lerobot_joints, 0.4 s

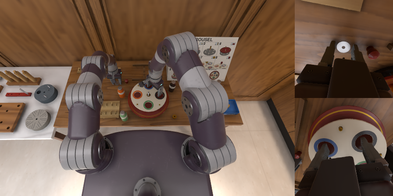R joints -20 47 18 88 -1 26 67, 462 -43 98, 0 -1 -100, -72 -69 0, 85. L joints 4 73 19 46 0 43 -4, 577 222 14, -1 0 -100, -1 -100 0, 44. Torso joints 786. Base. Head 0 62. Camera 9 1 843, 47 0 -88, 0 -100 0
{"right_j1.pos": -20.2, "right_j2.pos": 47.1, "right_j3.pos": 18.4, "right_j4.pos": 88.5, "right_j5.pos": -0.7, "right_j6.pos": 25.8, "right_j7.pos": 67.1, "right_grip.pos": 91, "left_j1.pos": 3.6, "left_j2.pos": 73.0, "left_j3.pos": 18.7, "left_j4.pos": 45.9, "left_j5.pos": -0.2, "left_j6.pos": 42.7, "left_j7.pos": -3.8, "left_grip.pos": 47, "t1.pos": 786.0, "forward.pos": 0.0, "left.pos": 0.0, "turn_left.pos": 0.0, "pan.pos": -0.1, "tilt.pos": 62.0}

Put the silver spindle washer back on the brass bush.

{"right_j1.pos": -20.1, "right_j2.pos": 47.3, "right_j3.pos": 18.4, "right_j4.pos": 88.3, "right_j5.pos": -0.7, "right_j6.pos": 26.0, "right_j7.pos": 67.0, "right_grip.pos": 91, "left_j1.pos": 3.6, "left_j2.pos": 73.8, "left_j3.pos": 18.6, "left_j4.pos": 45.4, "left_j5.pos": -0.1, "left_j6.pos": 42.6, "left_j7.pos": -3.9, "left_grip.pos": 47, "t1.pos": 785.9, "forward.pos": -0.1, "left.pos": -0.1, "turn_left.pos": 0.0, "pan.pos": -0.1, "tilt.pos": 62.0}
